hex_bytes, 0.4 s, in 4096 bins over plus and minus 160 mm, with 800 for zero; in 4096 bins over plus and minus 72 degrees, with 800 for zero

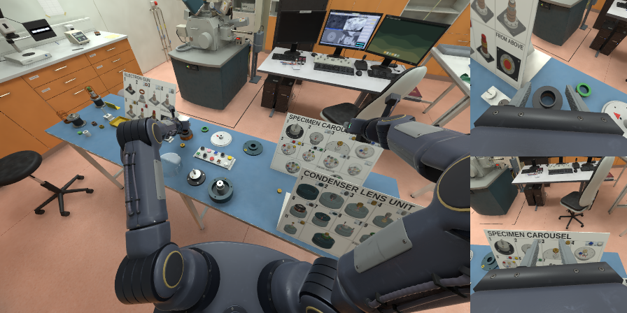R 441 395 470, 22 57 79, 96 0 -27, 40. L -314 628 761, -8 59 80, 100 0 9, 70. Base. Camera 726, 0 77 63, 100 0 0

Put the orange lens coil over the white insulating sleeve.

7FF7FF7FA800800800A2077E7F187F8008008005DE800800800
